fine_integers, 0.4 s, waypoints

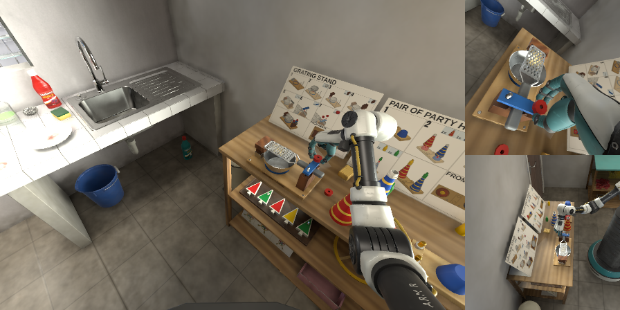R 604 -322 135, 1 -2 -100, 80 60 0, 24, tips 15 29 125, 24 68 126, 6 67 126, -9 40 66, -21 39 59. Base. Head -1 43. Camera 92 -6 657, 71 0 -70, -1 -100 0
60390,-32248,13524,13982,27925,-173,2382,1511,2890,12493,2399,6813,12595,620,6732,12591,-949,3977,6636,-2144,3922,5940,0,0,0,-101,7424

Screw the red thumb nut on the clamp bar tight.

60308,-32109,13519,21493,22754,-47,612,1680,4895,11742,2257,5431,12251,579,5543,12133,-948,4004,6248,-2044,3922,5640,-16,2,-3,-107,7423
